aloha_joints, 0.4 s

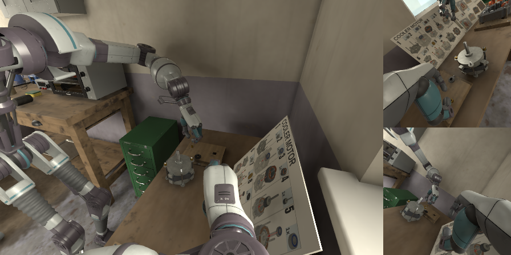R joints 76 30 -42 71 119 -80 -76, 771 -64 169, -9 56 -82, -14 81 57, 19, tips 24 31 133, 25 86 135, 8 54 93. L joints 77 74 -72 121 61 -45 18, 597 290 66, -3 2 -100, -83 56 3, 8, tips 25 -38 133, 27 -78 135, 8 -54 93. Torso joints 458. Base. Camera 811 -359 535, -27 82 -51, 96 28 -4
[1.336, 1.292, -1.251, 2.114, 1.062, -0.787, 0.320, 0.07, 0.025, -0.038, 0.133, 0.027, -0.078, 0.135, 0.008, -0.054, 0.093, 1.334, 0.522, -0.740, 1.248, 2.080, -1.396, -1.329, 0.16, 0.024, 0.031, 0.133, 0.025, 0.086, 0.135, 0.008, 0.054, 0.093, 0.458, 0.000, 0.000, 0.000]

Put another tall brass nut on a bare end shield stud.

[1.306, 1.280, -1.264, 2.081, 1.034, -0.747, 0.308, 0.07, 0.025, -0.038, 0.133, 0.027, -0.078, 0.135, 0.008, -0.054, 0.093, 1.333, 0.521, -0.740, 1.246, 2.080, -1.396, -1.330, 0.16, 0.024, 0.030, 0.133, 0.025, 0.086, 0.135, 0.008, 0.055, 0.093, 0.458, 0.000, 0.000, 0.000]
